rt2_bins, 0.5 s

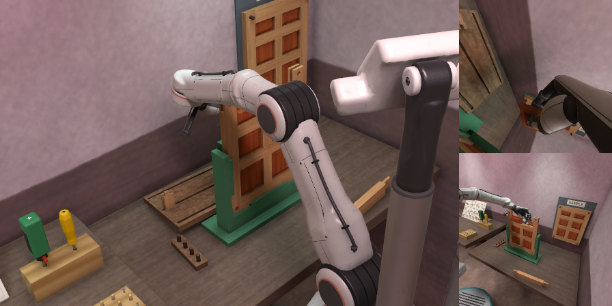R 662 -450 310, -35 -73 -59, 93 -34 -13, 10, tips 21 50 178, 30 83 180, 5 80 179, -14 57 94, -31 56 85. Base. Camera -205 745 1133, 49 -67 -55, -83 -56 -5

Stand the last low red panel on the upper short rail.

0 84 129 213 130 116 140 255 128 128 128 128 128 128 128 128 128 128 128 128 128 128 128 128 128 128
